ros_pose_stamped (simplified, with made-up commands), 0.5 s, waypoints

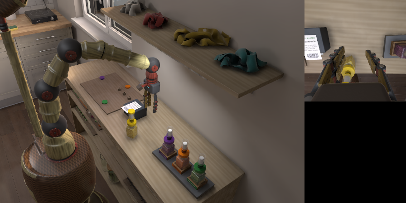R 547 -165 200, 0 0 -100, -1 -100 0, 57. Base. Camera -174 -1080 1112, 50 63 -60, 79 -61 2
pose: {position: {x: 0.5473, y: -0.1649, z: 0.1995}, orientation: {x: 1.000, y: -0.003, z: 0.001, w: 0.001}}
gripper: {position: 0.0573}
base: {forward: 0.0000, left: 0.0000, turn_left: 0.000}

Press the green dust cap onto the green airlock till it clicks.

pose: {position: {x: 0.5088, y: 0.0244, z: 0.1506}, orientation: {x: 1.000, y: -0.002, z: 0.001, w: -0.004}}
base: {forward: 0.0001, left: -0.0001, turn_left: 0.000}
